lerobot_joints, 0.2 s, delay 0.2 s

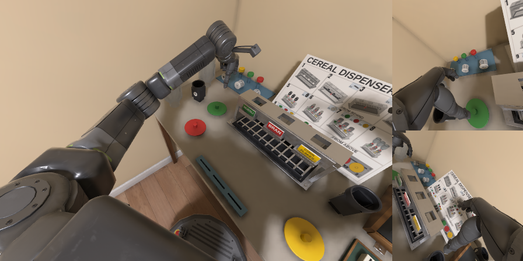R joints 111 72 -77 130 -106 80 -125, 434 -258 303, 17 2 -98, 98 8 17, 96, tips 15 -12 123, 21 106 124, 4 106 125, -13 107 122, -28 104 102. L joints 78 24 -52 75 41 -81 36, 673 159 186, 6 -1 -100, -100 1 -6, 89, tips 15 5 124, 24 -99 125, 7 -99 125, -10 -40 66, -22 -39 60. Torso joints 244. Base. Head 26 48. Camera 105 33 546, 54 29 -79, 43 -90 -4
{"right_j1.pos": 110.9, "right_j2.pos": 72.1, "right_j3.pos": -77.3, "right_j4.pos": 130.1, "right_j5.pos": -105.9, "right_j6.pos": 79.9, "right_j7.pos": -125.3, "right_grip.pos": 100, "right_thumb_x.pos": 14.9, "right_thumb_y.pos": -12.1, "right_thumb_z.pos": 123.1, "right_index_x.pos": 21.1, "right_index_y.pos": 105.7, "right_index_z.pos": 124.2, "right_middle_x.pos": 3.9, "right_middle_y.pos": 106.3, "right_middle_z.pos": 125.3, "right_ring_x.pos": -12.5, "right_ring_y.pos": 106.7, "right_ring_z.pos": 121.6, "right_little_x.pos": -28.2, "right_little_y.pos": 104.4, "right_little_z.pos": 102.2, "left_j1.pos": 77.5, "left_j2.pos": 24.5, "left_j3.pos": -52.3, "left_j4.pos": 74.9, "left_j5.pos": 40.9, "left_j6.pos": -80.5, "left_j7.pos": 36.1, "left_grip.pos": 92, "left_thumb_x.pos": 15.1, "left_thumb_y.pos": 5.1, "left_thumb_z.pos": 124.5, "left_index_x.pos": 23.6, "left_index_y.pos": -98.6, "left_index_z.pos": 125.2, "left_middle_x.pos": 6.5, "left_middle_y.pos": -98.8, "left_middle_z.pos": 125.3, "left_ring_x.pos": -9.7, "left_ring_y.pos": -40.2, "left_ring_z.pos": 65.8, "left_little_x.pos": -21.5, "left_little_y.pos": -38.7, "left_little_z.pos": 59.7, "t1.pos": 244.5, "forward.pos": 0.0, "left.pos": 0.0, "turn_left.pos": 0.0, "pan.pos": 25.7, "tilt.pos": 47.7}

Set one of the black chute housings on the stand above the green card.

{"right_j1.pos": 111.0, "right_j2.pos": 72.1, "right_j3.pos": -77.3, "right_j4.pos": 130.1, "right_j5.pos": -105.9, "right_j6.pos": 80.0, "right_j7.pos": -125.3, "right_grip.pos": 100, "right_thumb_x.pos": 14.9, "right_thumb_y.pos": -12.0, "right_thumb_z.pos": 123.1, "right_index_x.pos": 21.1, "right_index_y.pos": 105.6, "right_index_z.pos": 124.3, "right_middle_x.pos": 3.9, "right_middle_y.pos": 106.3, "right_middle_z.pos": 125.3, "right_ring_x.pos": -12.6, "right_ring_y.pos": 106.7, "right_ring_z.pos": 121.6, "right_little_x.pos": -28.2, "right_little_y.pos": 104.3, "right_little_z.pos": 102.2, "left_j1.pos": 75.1, "left_j2.pos": 29.7, "left_j3.pos": -50.3, "left_j4.pos": 71.2, "left_j5.pos": 40.3, "left_j6.pos": -78.8, "left_j7.pos": 35.1, "left_grip.pos": 92, "left_thumb_x.pos": 15.1, "left_thumb_y.pos": 4.9, "left_thumb_z.pos": 124.5, "left_index_x.pos": 23.5, "left_index_y.pos": -97.8, "left_index_z.pos": 125.1, "left_middle_x.pos": 6.5, "left_middle_y.pos": -99.0, "left_middle_z.pos": 125.3, "left_ring_x.pos": -9.7, "left_ring_y.pos": -40.3, "left_ring_z.pos": 66.0, "left_little_x.pos": -21.3, "left_little_y.pos": -38.7, "left_little_z.pos": 59.7, "t1.pos": 244.5, "forward.pos": -0.1, "left.pos": 0.0, "turn_left.pos": 0.0, "pan.pos": 25.7, "tilt.pos": 47.7}
